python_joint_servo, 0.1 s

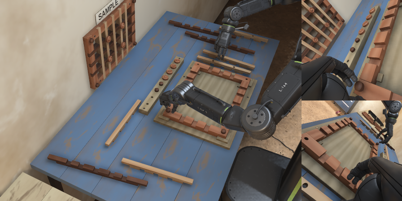R joints 42 49 -67 101 86 -54 -52, 427 -131 86, 0 0 -100, 2 100 0, 39, tips 12 14 105, 20 65 105, 5 65 105, -8 34 56, -18 33 50. L joints 22 55 -37 91 68 -46 -18, 516 306 78, 0 0 -100, -83 56 0, 26, tips 12 -20 105, 20 -58 105, 5 -58 105, -8 -36 48, -18 -34 44. Torso joints 841. Base. Camera 173 1231 1102, 30 -64 -71, -90 -44 1
right.servo_j([0.736, 0.861, -1.174, 1.770, 1.506, -0.946, -0.899])
right.gripper.move(0.039)
right.move_thumb(0.012, 0.014, 0.105)
right.move_index(0.020, 0.065, 0.105)
right.move_middle(0.005, 0.065, 0.105)
right.move_ring(-0.008, 0.034, 0.056)
right.move_little(-0.018, 0.033, 0.050)
left.servo_j([0.387, 0.953, -0.639, 1.582, 1.182, -0.800, -0.317])
left.gripper.move(0.026)
left.move_thumb(0.012, -0.020, 0.105)
left.move_index(0.020, -0.058, 0.105)
left.move_middle(0.005, -0.058, 0.105)
left.move_ring(-0.008, -0.036, 0.048)
left.move_little(-0.018, -0.034, 0.044)
torso.move(0.841)
base.move(0.000, 0.000, 0.000)

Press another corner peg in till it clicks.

right.servo_j([0.737, 0.859, -1.174, 1.767, 1.507, -0.947, -0.901])
right.move_ring(-0.008, 0.034, 0.055)
left.servo_j([0.365, 0.943, -0.644, 1.552, 1.194, -0.768, -0.353])
left.gripper.move(0.027)
left.move_thumb(0.012, -0.019, 0.105)
left.move_index(0.020, -0.059, 0.105)
left.move_middle(0.005, -0.059, 0.106)
left.move_ring(-0.008, -0.034, 0.052)
left.move_little(-0.018, -0.033, 0.048)
